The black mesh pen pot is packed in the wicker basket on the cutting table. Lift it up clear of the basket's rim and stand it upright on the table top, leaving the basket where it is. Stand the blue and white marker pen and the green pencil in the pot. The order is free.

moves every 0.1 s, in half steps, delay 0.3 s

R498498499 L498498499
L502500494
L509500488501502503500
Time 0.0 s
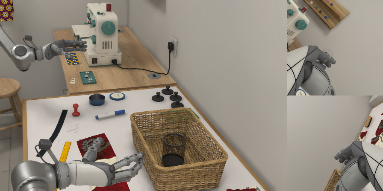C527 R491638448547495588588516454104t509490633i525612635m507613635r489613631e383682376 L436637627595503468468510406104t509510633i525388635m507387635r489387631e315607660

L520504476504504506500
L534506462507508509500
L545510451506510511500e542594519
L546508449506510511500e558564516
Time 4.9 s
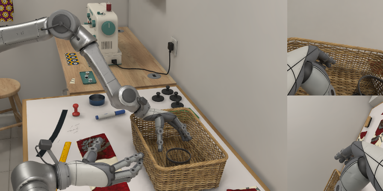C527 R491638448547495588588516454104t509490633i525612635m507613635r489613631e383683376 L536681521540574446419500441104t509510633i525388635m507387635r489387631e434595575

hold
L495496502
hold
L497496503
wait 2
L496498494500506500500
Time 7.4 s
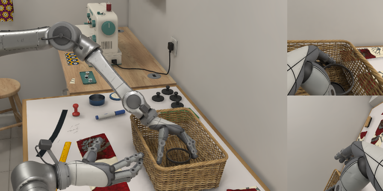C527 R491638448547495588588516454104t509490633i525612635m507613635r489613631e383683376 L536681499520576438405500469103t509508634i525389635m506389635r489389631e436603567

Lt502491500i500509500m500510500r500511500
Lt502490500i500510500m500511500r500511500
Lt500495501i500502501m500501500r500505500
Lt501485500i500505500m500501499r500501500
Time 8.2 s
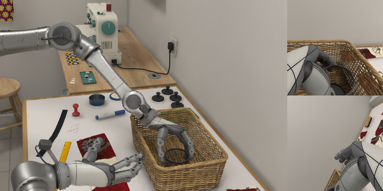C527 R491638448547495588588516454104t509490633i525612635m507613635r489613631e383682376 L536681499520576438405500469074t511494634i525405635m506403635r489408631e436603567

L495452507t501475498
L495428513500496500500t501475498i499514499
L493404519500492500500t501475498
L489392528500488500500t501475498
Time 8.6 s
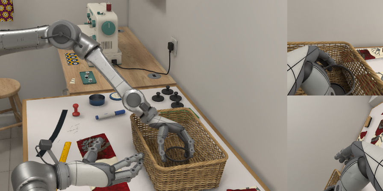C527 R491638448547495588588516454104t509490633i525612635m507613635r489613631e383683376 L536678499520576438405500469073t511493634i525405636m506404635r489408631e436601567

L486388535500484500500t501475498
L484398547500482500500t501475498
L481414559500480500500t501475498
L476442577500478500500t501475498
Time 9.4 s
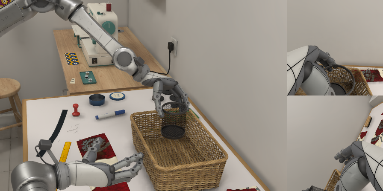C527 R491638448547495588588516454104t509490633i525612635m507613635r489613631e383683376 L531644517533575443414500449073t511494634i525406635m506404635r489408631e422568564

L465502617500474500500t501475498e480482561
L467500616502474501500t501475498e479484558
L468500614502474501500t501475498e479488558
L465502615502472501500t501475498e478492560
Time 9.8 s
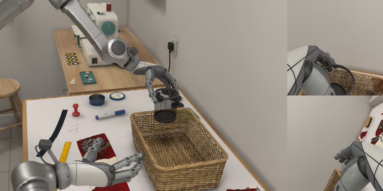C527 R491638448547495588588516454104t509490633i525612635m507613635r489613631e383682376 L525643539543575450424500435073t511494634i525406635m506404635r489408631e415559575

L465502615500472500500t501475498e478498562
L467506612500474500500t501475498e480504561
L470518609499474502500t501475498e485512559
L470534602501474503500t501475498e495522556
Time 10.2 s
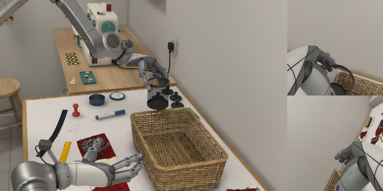C527 R491638448547495588588516454104t509490633i525612635m507613635r489613631e383682376 L519643563552575459438500421073t511494634i525406635m506404635r489408631e410556588

L472550592502474501500t501475498e504534555
L474564587500476500500t501475498e512546556
L475574585500476500500t501475498e518552548
L476578583500476500500t501475498
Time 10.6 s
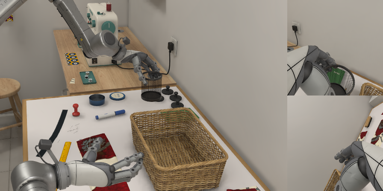C527 R491638448547495588588516454104t509490633i525612635m507613635r489613631e383682376 L515646582557575468451500413073t511494634i525406635m506404635r489408631e406557601

L476580578500476500500t501475498
L479574569500478500500t501475498
L483566554500484500500t501475498e518552524
L487552533500490500500t500475498e516546519
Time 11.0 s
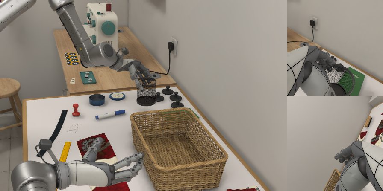C527 R491638448547495588588516454104t509490633i525612635m507613635r489613631e383682376 L510663602562575480469500405073t511494634i525406635m506404635r489408631e408567612

L491536518t500475498
L496516505t500475498
L497504501t500475498
Lt500475498
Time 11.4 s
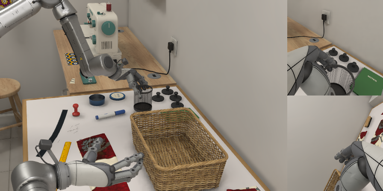C527 R491638448547495588588516454104t509490633i525612635m507613635r489613631e383682376 L507676612564576486479500402073t511494634i525406635m506404635r489408631e411576617

Lt500475498
Lt500475498
L497502501t500475498
L497510501t500475498e506518507
L498518499t500475498e508530514
L497520501t500475498e506532517
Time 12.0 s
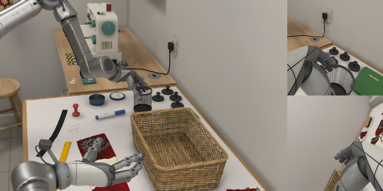C527 R491638448547495588588516454104t509490633i525612635m507613635r489613631e383682376 L507678612564576486479500402073t511494634i525406635m506404635r489408631e412578618

L497516501t500475498e506528513
L497510501t500475498
L497506501t500487500i499507500m500504500r500502500
Lt500501500i500501500m500501500r500500501
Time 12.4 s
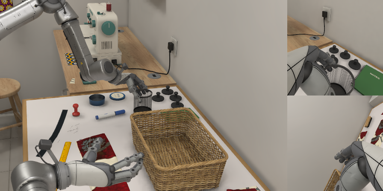C527 R491638448547495588588516454104t509490633i525612635m507613635r489613631e383682376 L507681612564576486479500402073t511494634i525406635m506404635r489408631e413582620

Li500499500m500499500r500499500
hold
Lt500499500i500499500m500498500r500498499
Lt500501500i500499500r500498500
Lt499504500i500495500m500495500r500495500
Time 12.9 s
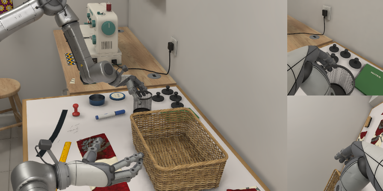C527 R491638448547495588588516454104t509490633i525612635m507613635r489613631e383682376 L507683612564576486479500402076t511496634i525405635m506403635r489407632e413584621

Lt499508500i500491500m500492500r500489500
Lr500490500
Lm500497500
Lr500498500
hold
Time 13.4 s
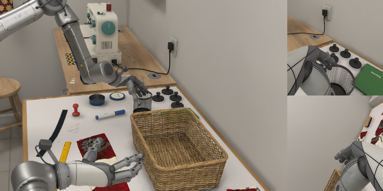C527 R491638448547495588588516454104t509490633i525612635m507613635r489613631e383682376 L507683612564576486479500402090t510502634i525397635m506396636r489398631e413584621

L496492500t500503500i499496500m500496500r500496500
L493482502t499506500m500493500r500492500
L486466503
L478446506i500497500r500497500
L474430507i500497500
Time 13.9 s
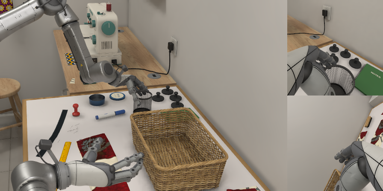C527 R491638448547495588588516454104t509490633i525612635m507613635r489613631e383682376 L507683612564576486479500402096t510505634i525393635m506393636r489393632e413584621

L471426508
L474438505
L481456503
L490476503
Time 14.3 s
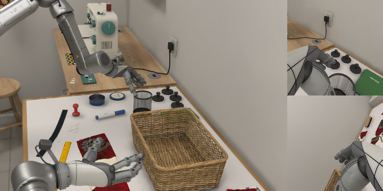C527 R491638448547495588588516454104t509490633i525612635m507613635r489613631e383682376 L503671613564575486479500402104t509510633i525388635m507387636r488387632e407576622

L495490502
hold
hold
hold
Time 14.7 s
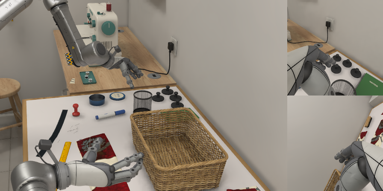C527 R491638448547495588588516454104t509490633i525612635m507613635r489613631e383682376 L500663613564576486479500402104t509510633i524389635m507387636r488387632e401569623

Lm500501500
Li498498499m499516499r500508501
Li495498499m498547484r499541495
Li493498499m500559459r499562471
Lm501541452r501554444
Lm502516469r499526449
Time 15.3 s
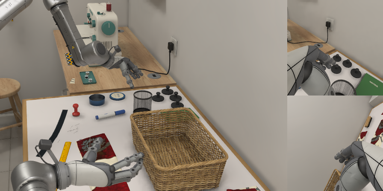C527 R491638448547495588588516454104t509490633i525612635m507613635r489613631e383682376 L500663614564576486479500402099t509510633i523390636m506399635r488393632e401569623

Lr501504474
Li499500500m501501493r501500492
Lm500501494r501500497
L494500500500498500500t501494501i500503501
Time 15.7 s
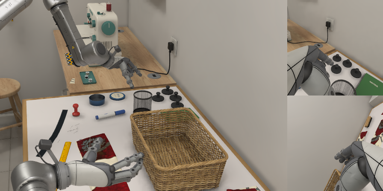C527 R491638448547495588588516454104t509490633i525612635m507613635r489613631e383682376 L500663614564576486479500402074t509510633i517388634m506452586r488457576e401569623

L488506497500494500500t502491501i500507501
L475518492500488500500t502489501i500509501
L462530487500480500500t502490500i500510500e520522499
L448542479500472500500t502490498i500509500e525534503
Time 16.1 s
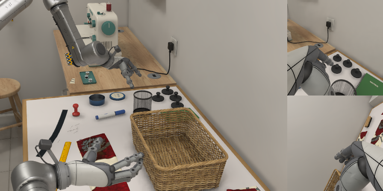C527 R491638448547495588588516454104t509490633i525612635m507613635r489613631e383682376 L499663613564576487480500402069t509506634i516390635m507453580r489457572e401569623

L435556474499464502500t502490495i500510497e535552505
L427564471501460503500t503491492i500510493e546552488
L424564470501460503500t503491490i500510490e551548475
L424564468499460502500t502491493i500509491e549560480
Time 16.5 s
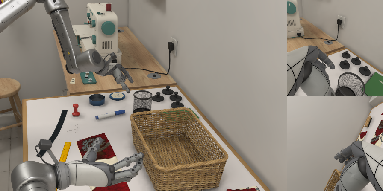C527 R491638448547495588588516454104t509490633i525612635m507613635r489613631e383682376 L493669611565576495492500400050t511494634i516402636m507453580r490457571e404572622

L423566467499458504500t502491496i501509495e548566482
L427566473499462504500t499501503i500501501
L434558476501466503500t500497501i501505499m500500498r500500498
L448544479499474502500t499505500i500503499m500499500r499500500
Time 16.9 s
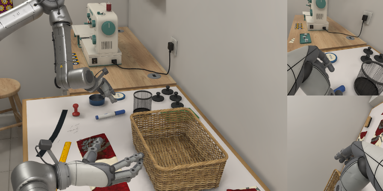C527 R491638447547495588588516454104t509490633i525612635m507613635r489613631e383682376 L476683605563576515523500403028t515480623i517418624m507453580r490457571e413582620

L465530486499482502500t500500498i500501499m500500501
L479516494499490502500t500499498i499501500r500500501
L490506498t501497499i500501500
Lt500497500
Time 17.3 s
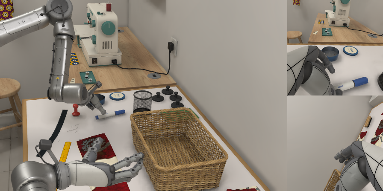C527 R491638448547495588588516454104t509490633i525612635m507613635r489613631e383682376 L465693601558577527542500409025t515479624i517423623m507453579r489457570e421593615

Lt500498499i500503499
Lt500493499i501508498m500500497r500500498
Lt500499500i500499500m500499500r500500501
Lt500500501m500500501r500500501
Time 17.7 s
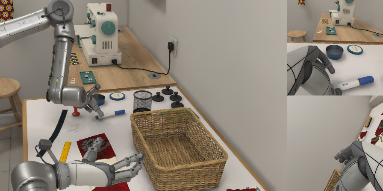C527 R491638448547495588588516454104t509490633i525612635m507613635r489613631e383682376 L462696600556578529546500411023t515477622i517423623m507453580r489457571e422594614

L499502502r500500501
L500506500
L498510499
L498510499500498500500
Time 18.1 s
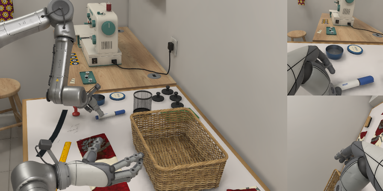C527 R491638448547495588588516454104t509490633i525612635m507613635r489613631e383682376 L462696600556578529546500411021t515475622i517424623m507453580r489457572e422594614

L498510499
L498508499
L498508499
L498510499
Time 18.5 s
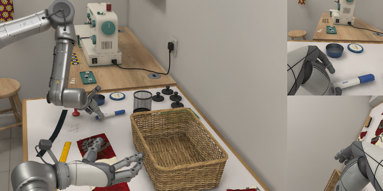C527 R491638448547495588588516454104t509490633i525612635m507613635r489613631e383682376 L462698600555578530547500412021t515476623i517423623m507453581r489457572e423596613

L499510497500498500500
L498510499
L498510499
L497510501
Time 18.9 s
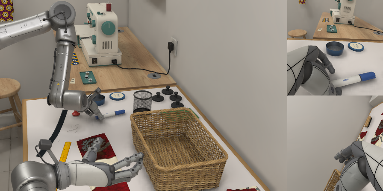C527 R491638448547495588588516454104t509490633i525612635m507613635r489613631e383682376 L463700599555578530547500412021t515476623i517423623m507453581r489457572e424598613

L499510502
L499510502
L497510501
L496510500
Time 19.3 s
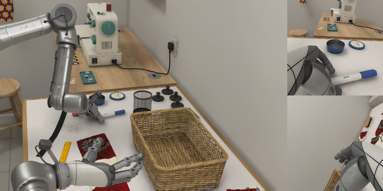C527 R491638448547495588588516454104t509490633i525612635m507613635r489613631e383682376 L463702599555578530548500412021t515476623i517423623m507453581r489457572e425600612

L497498501
hold
hold
hold
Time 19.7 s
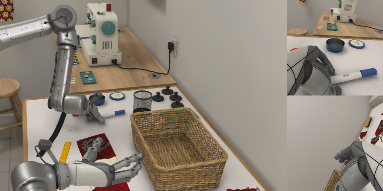C527 R491638447547495588588516454104t509490633i525612635m507613635r489613631e383682376 L463703599555578530548500412020t516475622i517423623m507453581r489457572e425601612

hold
L497500501
Lt500498500i500501500
Lt501495500i500504500
Li500505500
Lt501495500i501504500
Lt501495500i501505500
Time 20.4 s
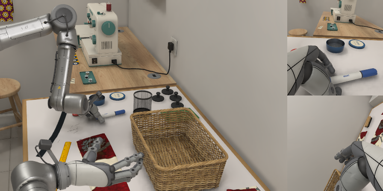C527 R491638448547495588588516454104t509490633i525612635m507613635r489613631e383682376 L463703599555578530548500412021t515475622i517423623m507453581r489457572e425601612

L497498501t501495500
Lt501495500i500504500
Lt501495500i500504500
Lt501495500i500505500
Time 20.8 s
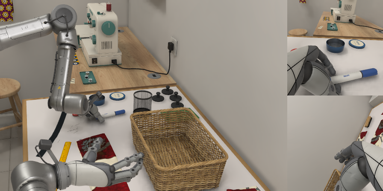C527 R491638448547495588588516454104t509490633i525612635m507613635r489613631e383682376 L463703599555578530548500412012t517469622i518429623m507453580r489457572e425601612

Lt501495500
Lt500496498i500504498m500500499r500500499
Lt501492496i502509495m500500497r500500497
Lt501487495i503513493m500500496r500500497
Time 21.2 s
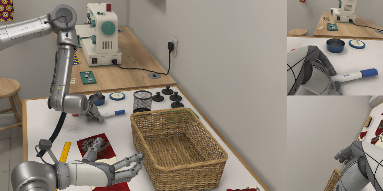C527 R491638448547495588588516454104t509490633i525612635m507613635r489613631e383682376 L463703599555578530548500412004t517463622i518433624m507453580r489457572e425601612

Lt501488495r500500497
Lt501488496i502512495m500500497r500500497
Lt501488496m500500497r500500497
Lt501488496m500500497r500500497
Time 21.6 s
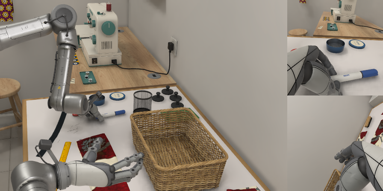C527 R491638448547495588588516454104t509490633i525612635m507613635r489613631e383682376 L463703599555578530548500412002t518462622i519434623m507453577r489457569e425601612

Lt501488496m500500497r500499497
L497496501t501488496m500500497r500499497
L497492501t501488496m500500497r500499497
L497480501t501488496m500500497
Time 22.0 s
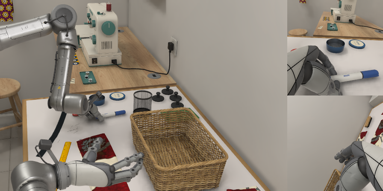C527 R491638448547495588588516454104t509490633i525612635m507613635r489613631e383682376 L463703599555578530548500412002t518461622i519434623m507453574r489457565e425601612

L497468501t501488495m500499498r500499498
L501454503496496499500t501492497i501509496m500499498
L506446502492492499500t500496499i500505498m500499499r500498499
L511444504485486500500t500496499m500499499
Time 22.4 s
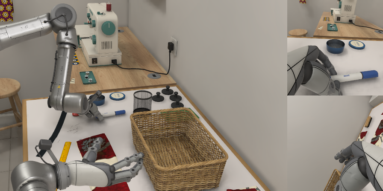C527 R491638448547495588588516454104t509490633i525612635m507613635r489613631e383682376 L463702599555578530548500412001t518461622i519434623m507453570r489455562e425599612

L515446506478482500500
L520446508474478501500
L522446509472474500500
L524448510470474499500
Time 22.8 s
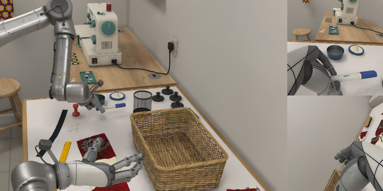C527 R491638448547495588588516454104t509490633i525612635m507613635r489613631e383682376 L463693599554579529551497414003t518462622i519434623m507452568r489454560e420591615

L524450510470474499500t501493498i501507498
L523448511470474501500t501492497i502508497
L522448511471474502500t501490497i502509496
L522450511471474502500t501492497
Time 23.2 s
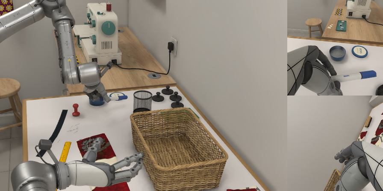C527 R491638448547495588588516454104t509490633i525612635m507613635r489613631e383682376 L468681601549584521566480427004t518462622i518434623m507451568r489453560e413584621

L522450509470474499500t501491497
L522450509470474499500t501492497i501508496
L522450511470474501500t501491497i501509496e488492508
L522450511471474502500t501490496i501510495
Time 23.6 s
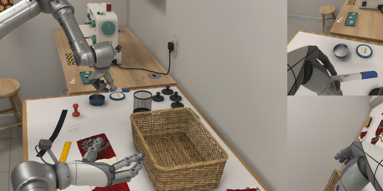C527 R491638448547495588588516454104t509490633i525612635m507613635r489613631e383682376 L473671602545588512578467446003t518462622i519434623m507451568r489453560e408581626

L522450509472474500500t501488496i502512495
L522450511470474499500t501488495i502512494
L522452511470474499500t501488495
L522454511470474501500t501488496
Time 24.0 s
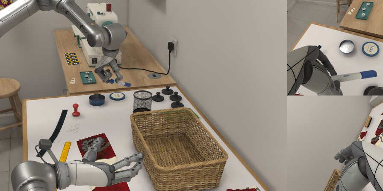C527 R491638448547495588588516454104t509490633i525612635m507613635r489613631e383682376 L478661603544590502586459470003t518462622i518434623m507451568r489453560e404579628

L522458511470474501500t501488496
L522466511470474499500e506508500
L523478511472474500500t501488496
L524488510472474500500t501488496
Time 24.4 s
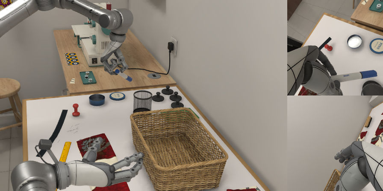C527 R491638448547495588588516454104t509490633i525612635m507613635r489613631e382682376 L483651604544589491589455496002t518461621i518434623m507451568r489453560e403580630

L526498510470474501500t501488496
L526502510470474499500t501488496e513542511
L526504510470474499500t501488496e511550515
L523504511470474499500t501490496i502510495e510556517
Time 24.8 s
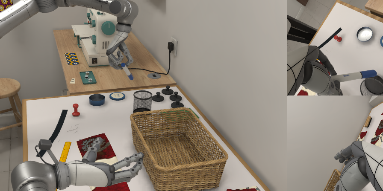C527 R491638448547495588588516454104t509490633i525612635m507613635r489613631e382682376 L489646606546587482588458522002t518461622i518434623m507451568r489453560e404583631

L523504511470474499500t501489496i502511495e509554514
L524504510470474499500t501488496i502512495e512556513
L526502510470472499500t501490496i502511495e508550512
L526504510470472499500t501491497i502509496e504554512
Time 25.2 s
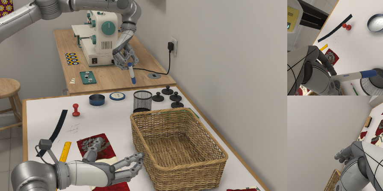C527 R491638448547495588588516454104t509490633i525612635m507613635r489613631e382682376 L495647607550582473582465546003t518461622i518434623m507451568r489453560e406592634

L526502510470474499500t501490496i502510495e506548507
L524504510470474499500t501489496i502512495e508548507
L524502510470474499500t501488496i502512494e503548508
L520504508472476500500t501488496e502544507
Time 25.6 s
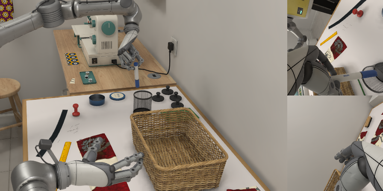C527 R491638448547495588588516454104t509490633i525612635m507613635r489613631e382682376 L501648609556576467571477567003t518461622i519434623m507451568r489453560e407602637

L517502507477480499500t501488496e500536504
L514500503484486498500t501490496i502511495e502528501
L507500503490490498500t500494498i501507497e499526502
Lt500496499i501505498
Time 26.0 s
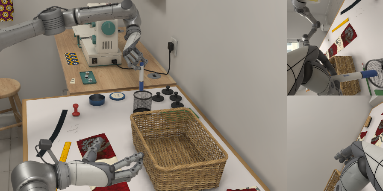C527 R491638448547495588588516454104t509490633i525612635m507613635r489613631e382682376 L506648611562569463557493582002t518461622i519434623m507451568r489453560e407611639

L497500501498498499500t500495499
hold
Lt500495498
hold
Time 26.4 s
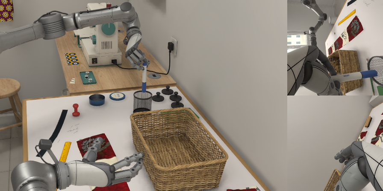C527 R491638448547495588588516454104t509490633i525612635m507613635r489613631e382682376 L509649611565566462551500586003t518462622i519434623m507451568r489453560e406616640

hold
L496498499
hold
L496498499
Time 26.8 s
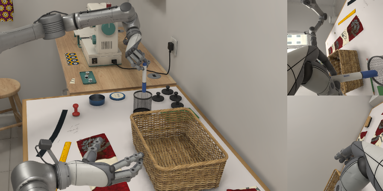C527 R491638448547495588588516454104t509490633i525612635m507613635r489613631e382682376 L509649611565565462551500586004t518462622i519434623m507451568r489453560e406616640

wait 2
L499510497501500503500
L501526496503500508500
L505550493509500514500
L507570492512500520500
